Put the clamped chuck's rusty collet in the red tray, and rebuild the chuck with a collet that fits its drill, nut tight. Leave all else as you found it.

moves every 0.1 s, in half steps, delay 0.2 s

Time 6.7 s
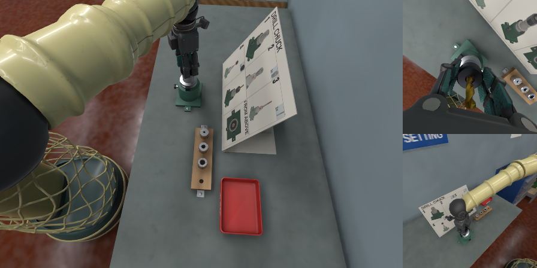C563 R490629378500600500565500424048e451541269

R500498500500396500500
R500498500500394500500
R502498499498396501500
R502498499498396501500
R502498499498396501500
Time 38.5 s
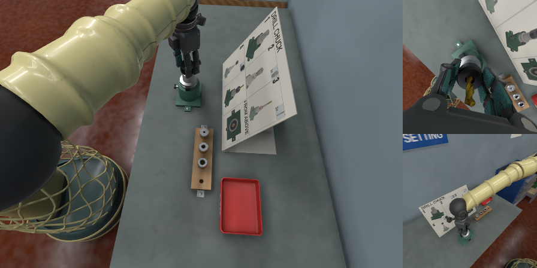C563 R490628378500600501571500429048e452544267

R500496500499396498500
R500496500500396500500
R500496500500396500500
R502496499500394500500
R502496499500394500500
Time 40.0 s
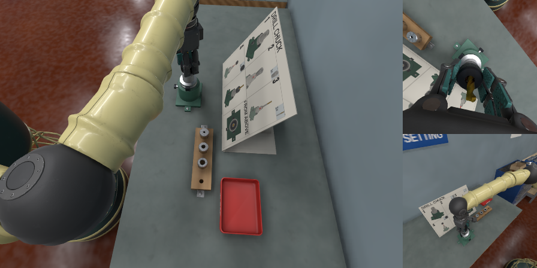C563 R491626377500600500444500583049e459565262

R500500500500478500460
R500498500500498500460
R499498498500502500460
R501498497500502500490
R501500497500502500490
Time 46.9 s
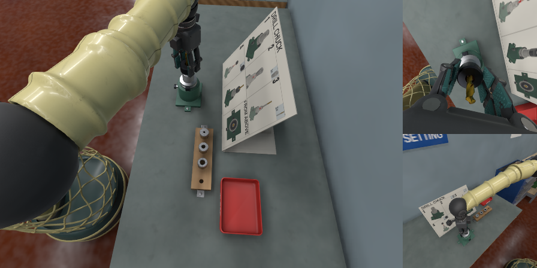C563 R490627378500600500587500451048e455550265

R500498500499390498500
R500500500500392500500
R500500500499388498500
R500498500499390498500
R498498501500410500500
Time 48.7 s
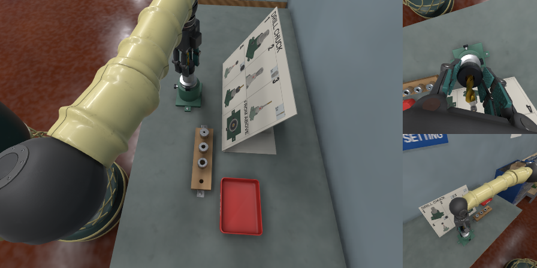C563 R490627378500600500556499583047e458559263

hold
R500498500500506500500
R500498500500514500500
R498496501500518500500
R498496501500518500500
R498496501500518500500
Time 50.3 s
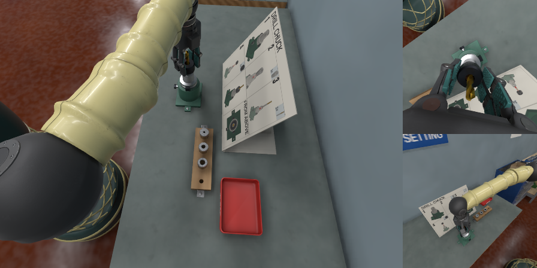C563 R490624378500600500577500563047e457556264

R495394491500568500500
R489418465500584500500
R478462434500590500500
R472506407502586499500
R469534393501582502500
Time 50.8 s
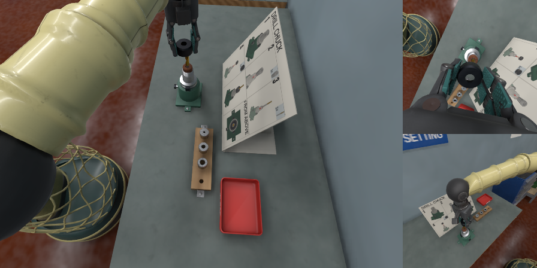C563 R488603370501600500600499505047e451541257

R466554393501576502500
R469564401501570502500
R472582415500564500500
R478592430498556501500
R485606449499550503500e504532463
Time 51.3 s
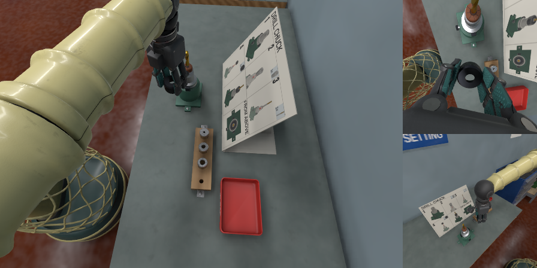C563 R479618344501600501580500440047e446538231

R490616467500542500500e513542479
R494620481500534500500
R496616493500526500500
R499598498500520500500
R500576500502514499500
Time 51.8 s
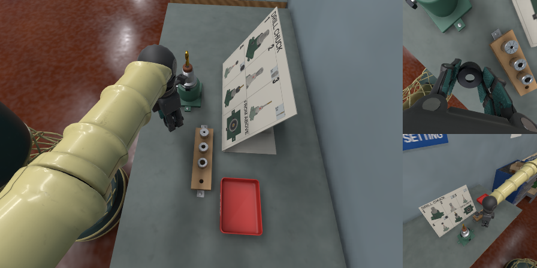C563 R477650335500600500552500415047e450548227

R500550500502508499500
R498526501
R498510501
hold
hold
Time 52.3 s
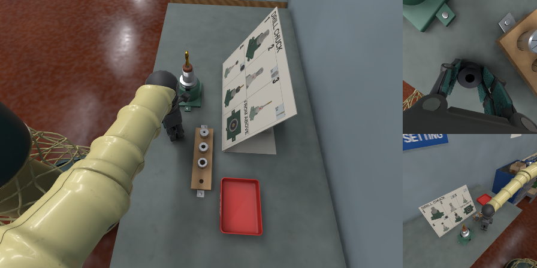C563 R477662335500600500546500411047e452554229

R500498500
hold
hold
hold
R500500500500500500518
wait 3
R498490501
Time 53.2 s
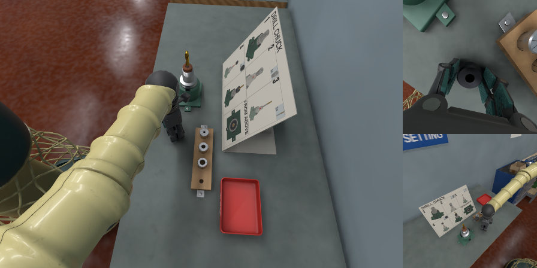C563 R477662335500600501546500411066e452554229

R498466501
R499438503
R500412507501500497500
R503398514501500495484
R506398522503498494500
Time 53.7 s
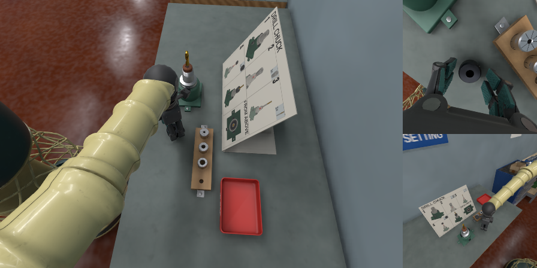C563 R477653335501600501546500411066e449547228

R509400532504496491500
R513406543506494487500
R518410556509494483500
R520418567511494480500e493470527
R521426573513492479500e495474531
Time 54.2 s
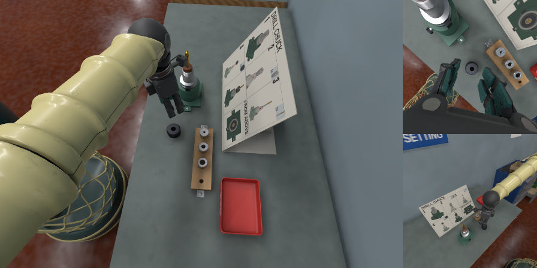C563 R480623345512599507549500413050e444534230

R524432578515492478500e493474536
R526440586517490474500e495478540
R529454592518490471500
R527486588517490474500
R521538569516492479500
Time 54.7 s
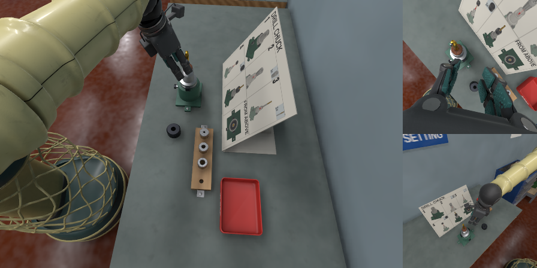C563 R486607365530593520556500417050e443528241

R515570547513494486500
R507572521
R502554503502500496500
R497528499
R497508499
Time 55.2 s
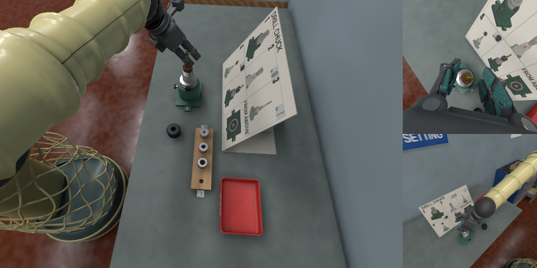C563 R491619378541586530559500420050e447533249

hold
hold
hold
R500500500500500500460
R500500500500500500460
R500500500500500500460
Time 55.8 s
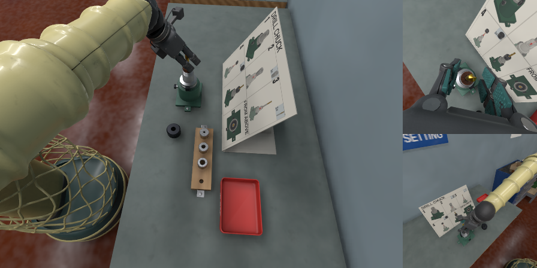C563 R490620378541586530559500420048e447534249

R500500500500500500469
hold
hold
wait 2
R498470501
R500438500
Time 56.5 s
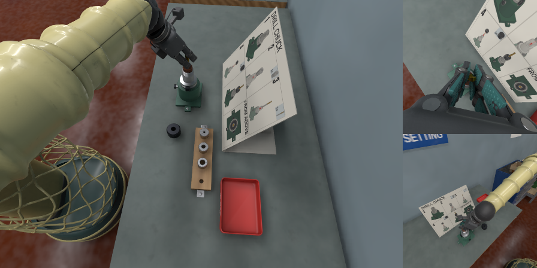C563 R490620378541586530559500420011e447534249

R499412494
R499408482500502500500
R507434448500508500500
R514474411498514501500
R516506394500516500500
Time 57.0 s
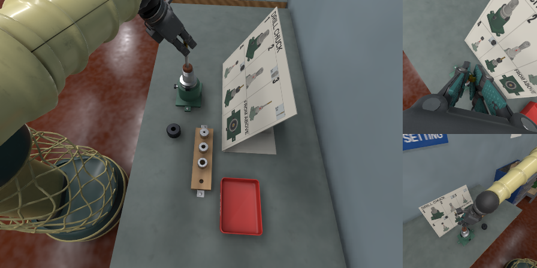C563 R491602375541586530558500419011e442526242

R517522393500516500500e486510418
R515530397498516501500e487516420
R513534398498516501500
R515536397500516500500
R515536397500516500500
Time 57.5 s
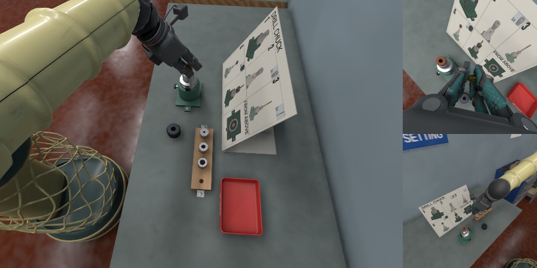C563 R495606347545586524546500411011e437528220

R515536397498516501500
R513536398498516501500
R513536398498516501500
R513538398499518498500
R514542400499516498500e476534433
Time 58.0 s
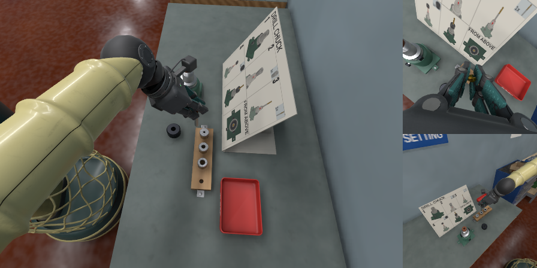C563 R498616319548586517533501406011e431533200

R513546405498514501500
R513556410498514501500
R511564422500514500500
R506562450
R502550476500504500500
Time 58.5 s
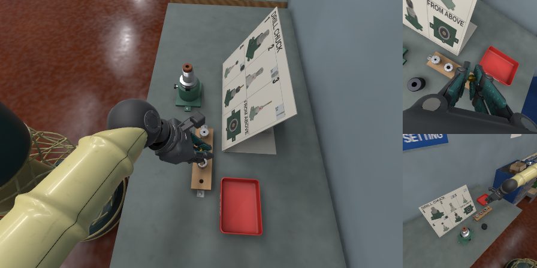C563 R502629293550586510519500402011e425543184

R500530493
hold
hold
hold
hold
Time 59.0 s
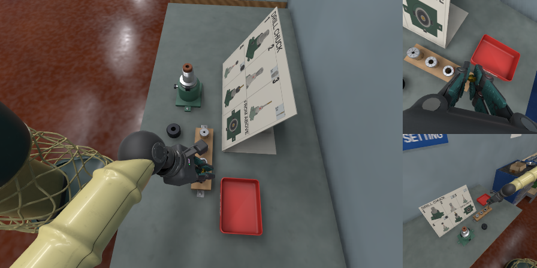C563 R503639288550586509516501401011e426546182

hold
hold
hold
R499498503
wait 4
R496500500
R494502501
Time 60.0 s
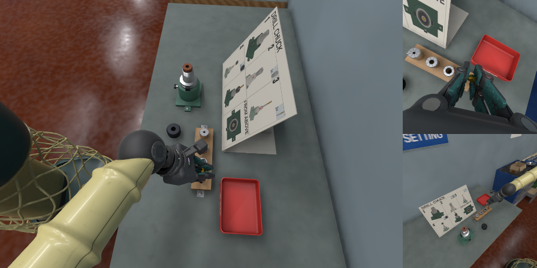C563 R503639288550586509516501401011e426546182

R494502501
R496504500
R497506499
R498510501
R499510503
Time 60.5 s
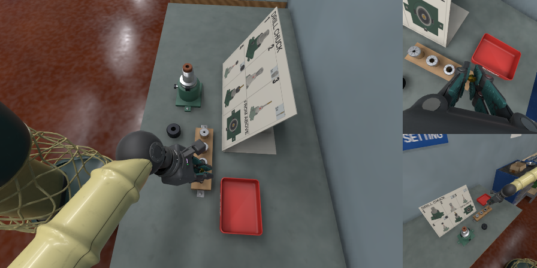C563 R501640288550586509516501401011e426547182

R499510503
R500510500
R500510500
R500510500
R498512501
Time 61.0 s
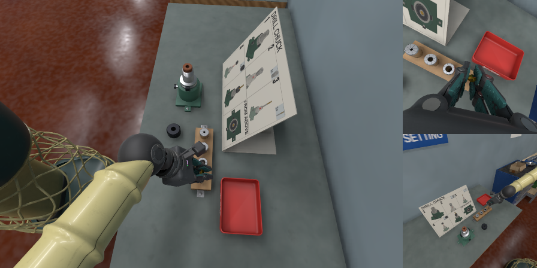C563 R502643288550586509516501401011e427548183

R498510501
R500506500
R500502500
hold
hold
R500502500498500501533
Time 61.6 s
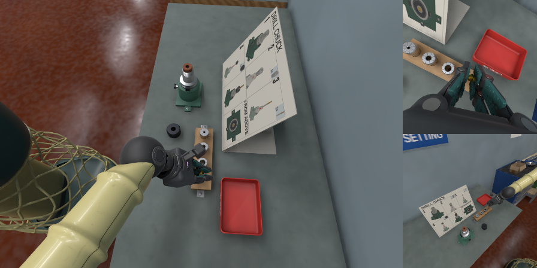C563 R501645288550586509516501401011e427549183

hold
hold
hold
hold
hold
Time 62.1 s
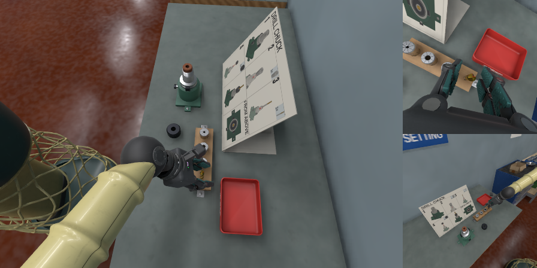C563 R501645288550586508516500401044e427548183

R499486503
R498460501
R498432508e485476497
R495416524500498500500e487468505
R495418547500494500508
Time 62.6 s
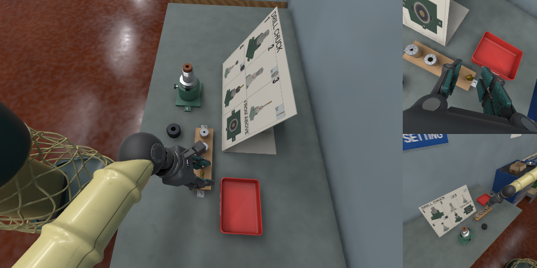C563 R501637288550586508516500401044e425545183

R493432573500488500500
R490450591500486500500
R489466598499486498500
R489474601499486498500
R489482601500484500500
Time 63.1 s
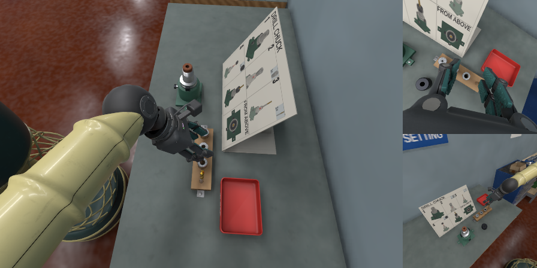C563 R499621308549586513526500403052e429535195

R488486604502484499500e534492568
R490488603502484499500
R490488603502484499500
R488488604502484499500
R487490602500484500500
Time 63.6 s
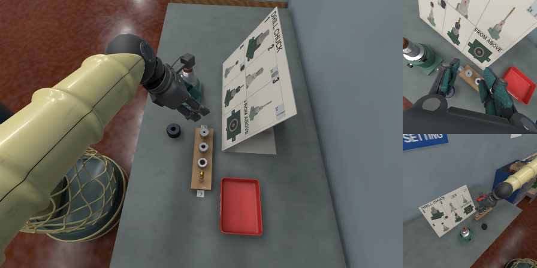C563 R496616338547586521541500409052e437531215

R489490601500484500500
R490492603502484499500
R490498603502484499500
R488510599502484499500
R489526594502486499500e526526573
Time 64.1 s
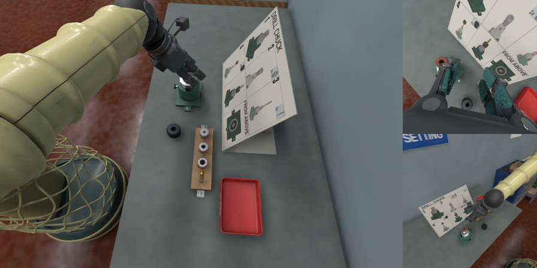C563 R493615366543586527554499416052e444530237

R492538571502490499500
R496548537502494499500
R499538510
R499518498
R499504498
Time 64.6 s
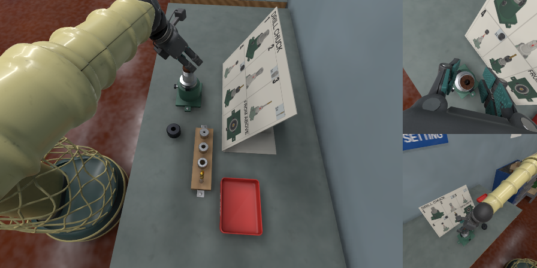C563 R492624379542585531559500420052e448536250

hold
hold
hold
hold
R501500497
hold
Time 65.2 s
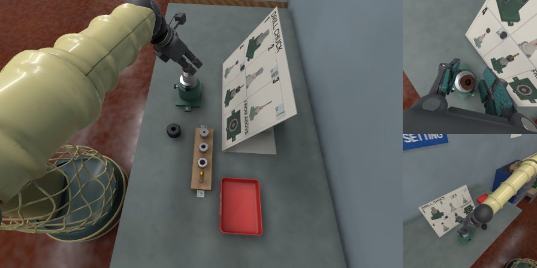C563 R492624379542585531560500420052e449536250

hold
hold
hold
R497500499500500500460
R497500499500500500460
R500498500500500500460
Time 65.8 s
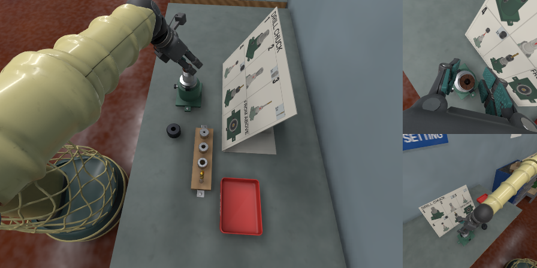C563 R492625378542585531560500420047e449536250

R500498500500500500462
hold
hold
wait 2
R500472500
R501444495
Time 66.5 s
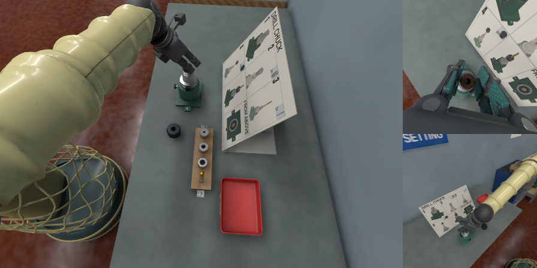C563 R492625378542585531560500420032e449537249

R510432469498504501500
R523444439498510501500
R535468416500514500500
R540494405500514500500
R543508402500514500500
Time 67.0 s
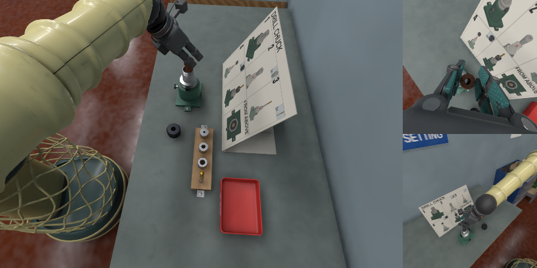C563 R496611367544586528554500416032e444531239

R541514403500516500500
R540518401500516500500
R539518404500516500500
R541520403500516500500e488520435
R539520404498516501500e488522438
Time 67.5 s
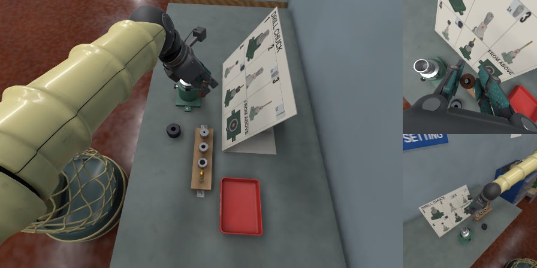C563 R507615343547585523543500410032e441533220

R538522402498516501500
R539520404499516498500
R539518404499516498500
R539520404500516500500
R539520404500516500500
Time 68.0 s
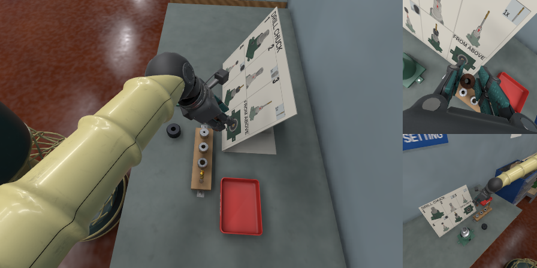C563 R517621316550585516530500405032e436539204

R539522404500516500500
R539524406498516501500
R539530406498514501500
R537538412499514498500e490534462
R532546419499514498500
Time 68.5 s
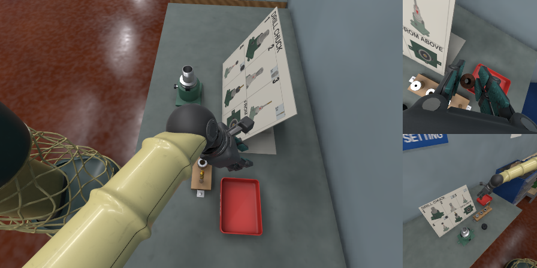C563 R528628290551586508516500401032e432545192

R523548443499510498500
R513544470
R503526489500502500500
hold
hold
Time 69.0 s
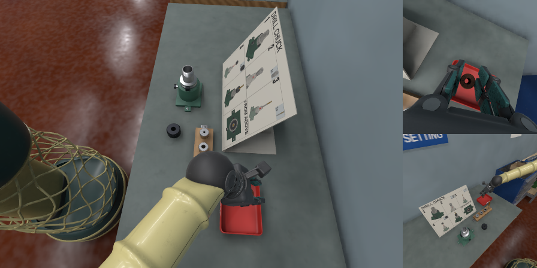C563 R535640274552586504507500400032e431552186

hold
hold
hold
R498498504
hold
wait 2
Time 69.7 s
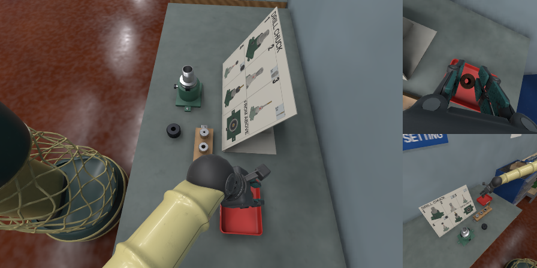C563 R535640274552586504507500400032e431552187

R499522503
R499544503
R501550502
R500542500
R497528499
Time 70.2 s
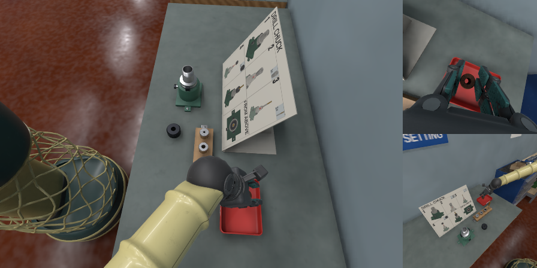C563 R535648274551586504507500400032e433555188

R498516501
R498508501
hold
hold
hold
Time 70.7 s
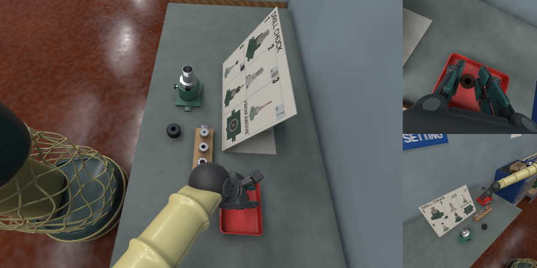C563 R535653274552586504507500400032e434557188

hold
hold
R498502501
R498506501
R498498501
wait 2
R500498500
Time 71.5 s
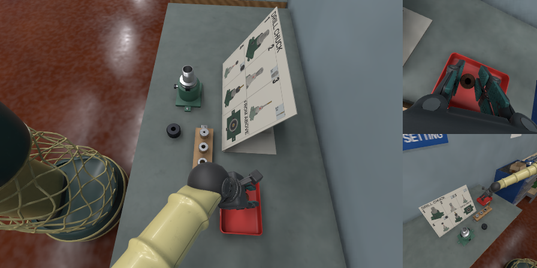C563 R535653274552586504507500400032e434557188

hold
hold
R498498501500500500518
hold
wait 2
R501496502
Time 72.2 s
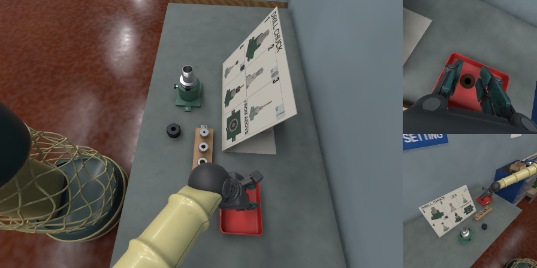C563 R535653274551586504507500400050e434557188

R498470504
R493444511500498500491
R472434536500496500500
R453442563500494500500
R441464582498494501500
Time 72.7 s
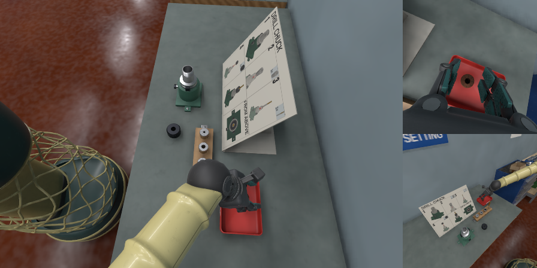C563 R534645276552586505508501400042e433552188

R436486590498492501500
R435498592498492501500
R435504592501492502500
R435512592501492502500e524494546
R439518588500492500500e528500549
